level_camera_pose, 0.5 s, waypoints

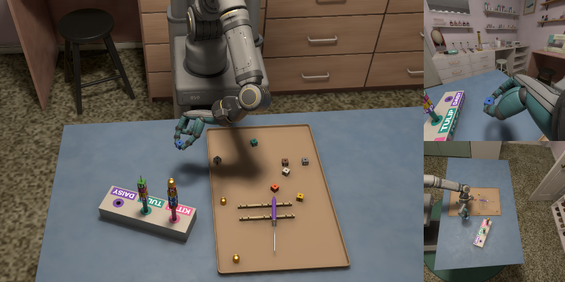R -75 875 854, -51 70 -50, -70 0 71, 4, tips 13 26 104, 13 49 105, 6 37 53. Base. Camera 1852, 0 71 70, 100 0 0
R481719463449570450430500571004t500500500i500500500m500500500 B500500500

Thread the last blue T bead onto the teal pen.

R467705440474570434407500536000t501513496i502487495
